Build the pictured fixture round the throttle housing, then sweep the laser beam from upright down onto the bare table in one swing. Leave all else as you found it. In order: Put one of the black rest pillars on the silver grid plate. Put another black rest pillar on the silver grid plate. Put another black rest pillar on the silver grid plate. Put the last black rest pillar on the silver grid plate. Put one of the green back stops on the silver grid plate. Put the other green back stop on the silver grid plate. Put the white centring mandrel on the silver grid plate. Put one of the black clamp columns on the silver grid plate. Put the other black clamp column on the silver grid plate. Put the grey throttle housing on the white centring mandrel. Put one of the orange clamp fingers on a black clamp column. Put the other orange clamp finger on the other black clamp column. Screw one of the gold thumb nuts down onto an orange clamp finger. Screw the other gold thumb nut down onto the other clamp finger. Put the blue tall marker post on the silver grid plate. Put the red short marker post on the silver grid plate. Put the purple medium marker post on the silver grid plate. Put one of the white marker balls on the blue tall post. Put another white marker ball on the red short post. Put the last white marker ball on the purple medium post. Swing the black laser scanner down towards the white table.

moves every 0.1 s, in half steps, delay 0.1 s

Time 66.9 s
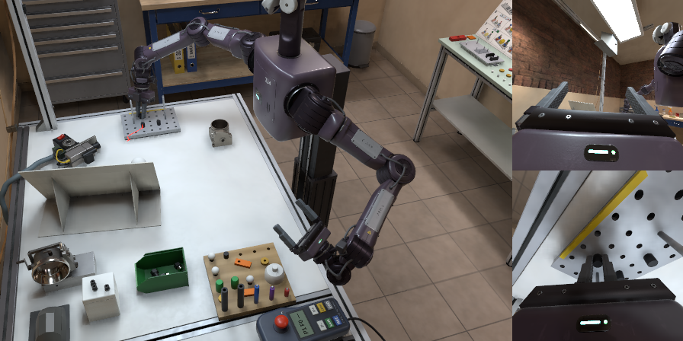C541 R378813701490597476592500462016e451710704 L528739483431443545555500584110e612732522

hold
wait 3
R502498500500500500511
hold
R502498498
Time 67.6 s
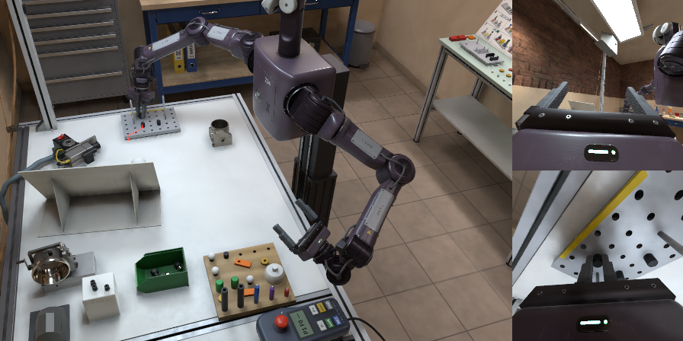C541 R378813701490597476593500462016e451709704 L528739483431443545555500584110e612732522

hold
hold
hold
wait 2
R504478500
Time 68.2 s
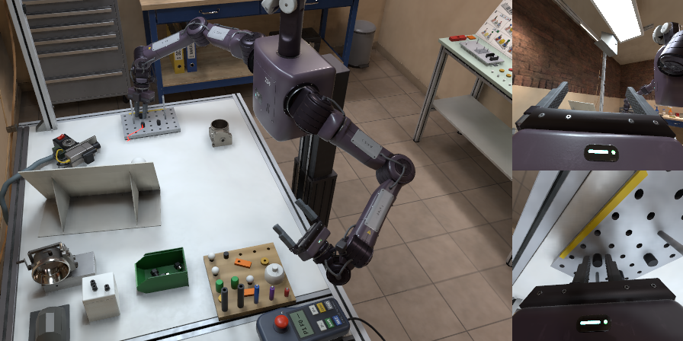C541 R378813700490597476593500462027e451709704 L528739483431443545555500584110e612732522

R504454498
R509424489
R515400477500500502500
R522384465
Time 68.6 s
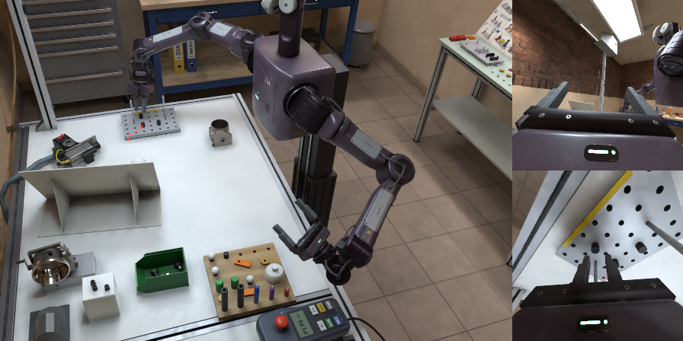C541 R379798698489597476592501462027e457704711 L528739483431443545555500584110e612732522

R529384454
R540416430
R554458407
R563496394
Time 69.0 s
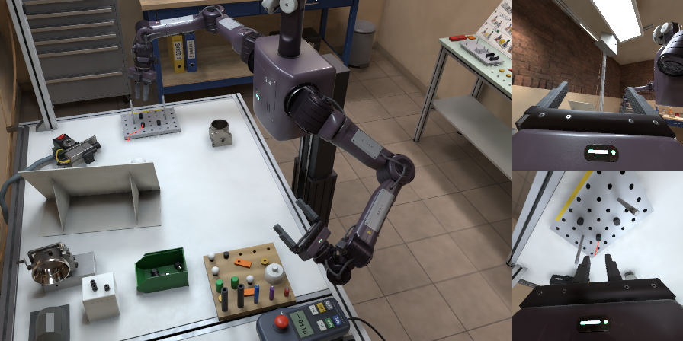C541 R388781683489597476592501462027e466701717 L528739483431443545555500584110e612733522

R565520388
R567532386
R567534386
R567534386
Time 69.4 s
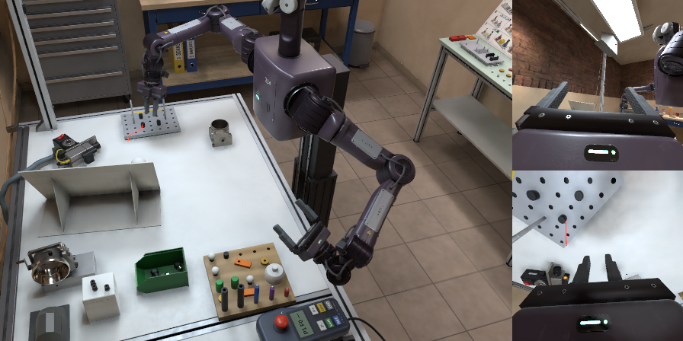C541 R402787659489597477592501462027e467702718 L528739483431443545555500584110e612733522

R567534388e465502480
R565534388e452500469
R565532388e442502458
R565532388
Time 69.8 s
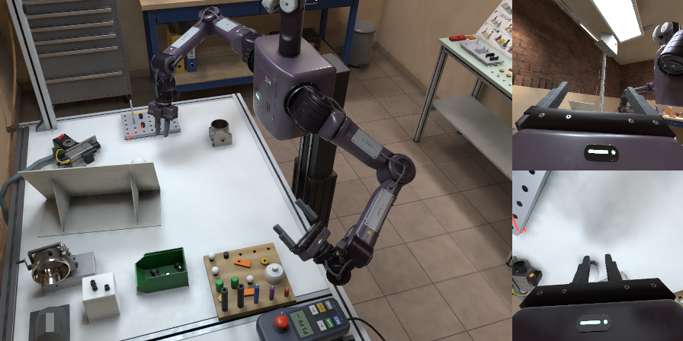C541 R414793637489597477592501462027e460702714 L528739483431443545555500584110e612732521

R565532390
R565532394
R560530402
R545522425e452514431
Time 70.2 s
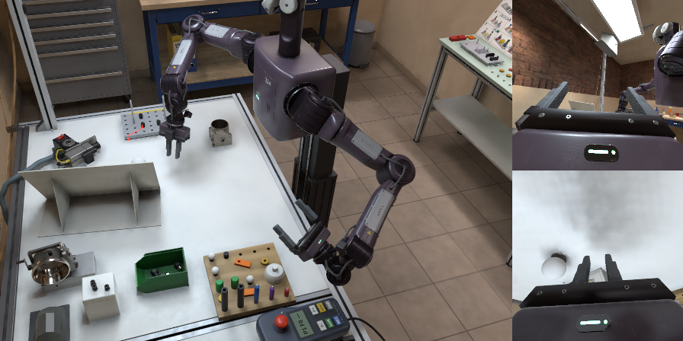C541 R430802610489597476592501462027e443707696 L528739483431443545555500584110e612732522

R529514454
R513504481
R506500496
hold
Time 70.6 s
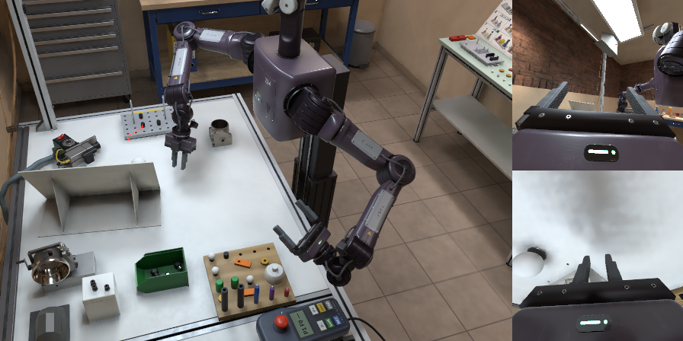C541 R434804603489597476592501462027e439708689 L528739483431443545555500584110e612732522

hold
hold
hold
R500500504
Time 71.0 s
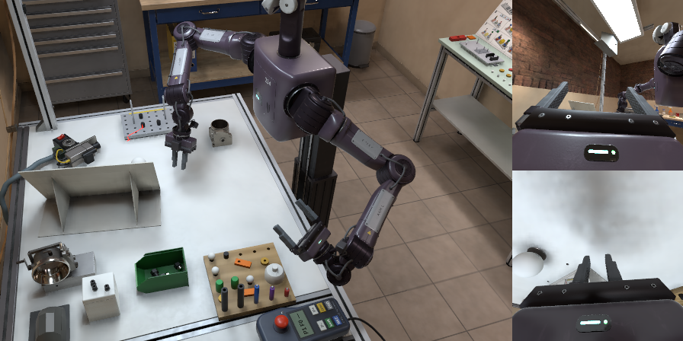C541 R434804603489597476592501462027e439708689 L528739483431443545555500584110e612732522

hold
R500500504
hold
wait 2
B499504500
